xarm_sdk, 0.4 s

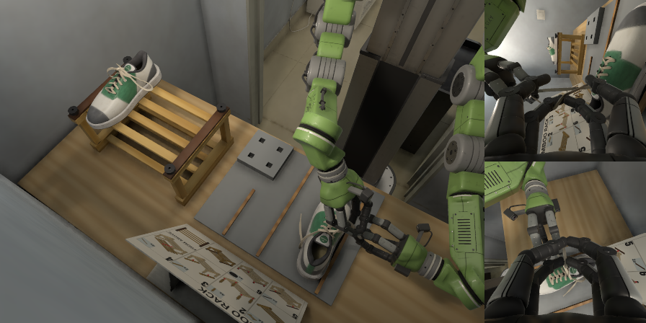R 540 96 259, 18 60 -78, 96 -28 0, 0, tips 18 -3 143, 18 8 144, -18 8 143, -18 -8 143. L 512 115 188, -2 -99 -10, -3 10 -99, 52, tips 19 38 147, 18 -31 146, -18 -7 144, -18 4 142. Base. Camera 880 50 1024, -39 -30 -87, -55 84 -4
right.set_servo_cartesian([540.4, 95.7, 259.2, 179.8, -38.7, 74.0])
right.set_gripper_position(0)
right.move_thumb(17.9, -2.6, 143.4)
right.move_index(18.4, 8.4, 143.6)
right.move_middle(-18.4, 7.6, 143.3)
right.move_ring(-18.4, -8.0, 143.1)
left.set_servo_cartesian([512.5, 114.6, 188.5, -95.8, -1.8, 179.1])
left.set_gripper_position(353)
left.move_thumb(18.6, 37.9, 146.9)
left.move_index(18.4, -30.6, 146.2)
left.move_middle(-18.4, -7.2, 143.7)
left.move_ring(-18.4, 4.3, 142.4)
base.move(0.0, 0.0, 0.0)

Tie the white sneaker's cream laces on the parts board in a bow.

right.set_servo_cartesian([539.4, 96.2, 276.2, 179.9, -39.8, 73.9])
right.move_thumb(18.0, 4.6, 139.6)
right.move_index(18.4, -4.3, 138.0)
right.move_middle(-18.4, -4.2, 137.3)
right.move_ring(-18.4, 3.8, 137.1)
left.set_servo_cartesian([511.4, 106.8, 196.9, -92.5, 0.1, 178.5])
left.set_gripper_position(356)
left.move_thumb(18.5, 38.0, 146.9)
left.move_index(18.4, -30.6, 146.6)
left.move_middle(-18.4, 2.0, 139.3)
left.move_ring(-18.4, -2.7, 139.1)
base.move(0.0, -0.1, 0.0)
